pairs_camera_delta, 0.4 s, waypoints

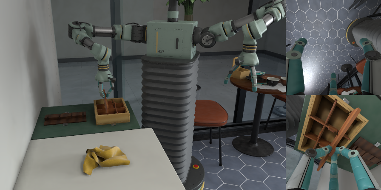R -213 0 1471, -1 91 40, -98 8 -21, 3, tips 0 -12 146, 5 6 144, -5 6 144. L 475 -56 1231, 0 94 35, -95 -12 30, 142, tips 0 82 147, 71 -41 147, -71 -41 147. Base. Camera 641, 0 -94 -35

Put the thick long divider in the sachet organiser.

R: position x=-2 y=+10 z=+3 rotation rx=+0.5 ry=+0.7 rz=-1.7 grip=+11 thumb thumb_x=+0 thumb_y=+22 thumb_z=-13 index index_x=-21 index_y=-15 index_z=-18 middle middle_x=+21 middle_y=-14 middle_z=-18 | L: position x=+0 y=+0 z=+0 rotation rx=+0.0 ry=+0.0 rz=+0.0 | base forward=+0 left=+0 turn_left=+0.0
